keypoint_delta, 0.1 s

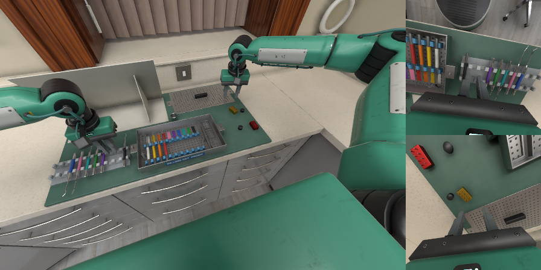R 131 409 578, -1 99 12, -100 0 -5, 42. L -317 413 276, 0 100 1, -95 0 -31, 15. Base. Camera 501, 0 77 63, 100 0 0

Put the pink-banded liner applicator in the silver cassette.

R500500500 L451504489499499499499499499 B500500500
